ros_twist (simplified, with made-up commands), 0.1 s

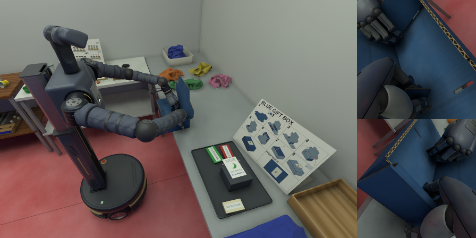R 593 -95 21, 31 -1 -95, 0 100 -1, 35, tips 15 26 124, 21 76 125, 4 76 125, -13 73 121, -27 74 110. L 587 105 20, 30 12 -95, -13 99 9, 0, tips 19 -36 124, 21 -48 125, 3 -44 123, -11 -42 119, -26 -49 109. Base. Camera 346 -945 867, 19 73 -66, 96 -27 -2

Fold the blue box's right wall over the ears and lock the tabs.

right_twist: {linear: {x: 0.001, y: -0.035, z: 0.003}, angular: {x: -0.34, y: 0.04, z: 0.00}}
right_gripper: {position: 0.027}
right_thumb: {thumb_x: 0.000, thumb_y: 0.019, thumb_z: 0.000}
right_index: {index_x: 0.000, index_y: -0.020, index_z: -0.009}
right_middle: {middle_x: 0.000, middle_y: -0.010, middle_z: 0.000}
right_ring: {ring_x: 0.000, ring_y: 0.000, ring_z: 0.000}
right_little: {little_x: 0.000, little_y: -0.017, little_z: 0.000}
left_twist: {linear: {x: 0.000, y: 0.000, z: 0.000}, angular: {x: 0.00, y: 0.00, z: 0.00}}
left_gripper: {position: 0.000}
left_thumb: {thumb_x: 0.000, thumb_y: 0.000, thumb_z: 0.000}
left_index: {index_x: 0.000, index_y: 0.000, index_z: 0.000}
left_middle: {middle_x: 0.000, middle_y: 0.000, middle_z: 0.000}
left_ring: {ring_x: 0.000, ring_y: 0.000, ring_z: 0.000}
left_little: {little_x: 0.000, little_y: 0.000, little_z: 0.000}
cmd_vel: {linear: {x: 0.000, y: 0.000}, angular: {z: 0.00}}
